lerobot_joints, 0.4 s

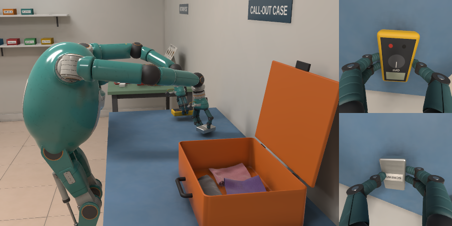R joints 93 33 -82 54 -95 71 98, 645 -123 851, 17 0 -99, -55 83 -10, 41, tips 0 -30 145, 12 29 146, -12 28 146. L joints 95 48 -91 80 -93 65 150, 588 165 854, 17 0 -98, -11 99 -2, 64, tips 0 43 145, 12 -38 147, -12 -38 147. Torso joints 465. Base. Camera 228 -1871 1419, 13 95 -27, 99 -14 -1
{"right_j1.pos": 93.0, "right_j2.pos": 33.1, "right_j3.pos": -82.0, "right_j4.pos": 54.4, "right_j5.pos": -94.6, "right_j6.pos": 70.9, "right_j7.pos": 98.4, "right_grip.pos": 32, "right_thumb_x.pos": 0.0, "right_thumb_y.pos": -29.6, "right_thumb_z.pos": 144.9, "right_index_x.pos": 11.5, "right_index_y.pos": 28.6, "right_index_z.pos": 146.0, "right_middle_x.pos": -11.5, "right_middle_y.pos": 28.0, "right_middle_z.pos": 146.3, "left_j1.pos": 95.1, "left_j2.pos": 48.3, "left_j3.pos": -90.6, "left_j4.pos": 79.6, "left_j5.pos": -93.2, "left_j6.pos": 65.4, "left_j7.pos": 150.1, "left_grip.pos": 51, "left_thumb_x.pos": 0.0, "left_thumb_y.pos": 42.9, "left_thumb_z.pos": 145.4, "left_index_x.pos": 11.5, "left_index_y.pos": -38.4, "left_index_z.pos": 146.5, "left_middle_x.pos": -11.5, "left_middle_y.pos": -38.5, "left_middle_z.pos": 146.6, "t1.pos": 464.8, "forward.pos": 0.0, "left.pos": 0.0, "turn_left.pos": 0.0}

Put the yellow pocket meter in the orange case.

{"right_j1.pos": 92.8, "right_j2.pos": 32.9, "right_j3.pos": -82.0, "right_j4.pos": 54.2, "right_j5.pos": -94.7, "right_j6.pos": 70.7, "right_j7.pos": 98.4, "right_grip.pos": 20, "right_thumb_x.pos": 0.0, "right_thumb_y.pos": -10.4, "right_thumb_z.pos": 139.2, "right_index_x.pos": 11.5, "right_index_y.pos": 14.8, "right_index_z.pos": 142.9, "right_middle_x.pos": -11.5, "right_middle_y.pos": 14.3, "right_middle_z.pos": 143.2, "left_j1.pos": 95.1, "left_j2.pos": 48.2, "left_j3.pos": -90.6, "left_j4.pos": 79.5, "left_j5.pos": -93.2, "left_j6.pos": 65.4, "left_j7.pos": 150.0, "left_grip.pos": 39, "left_thumb_x.pos": 0.0, "left_thumb_y.pos": 21.2, "left_thumb_z.pos": 141.5, "left_index_x.pos": 11.5, "left_index_y.pos": -21.1, "left_index_z.pos": 143.6, "left_middle_x.pos": -11.5, "left_middle_y.pos": -21.7, "left_middle_z.pos": 143.7, "t1.pos": 464.9, "forward.pos": 0.0, "left.pos": -0.1, "turn_left.pos": 0.0}
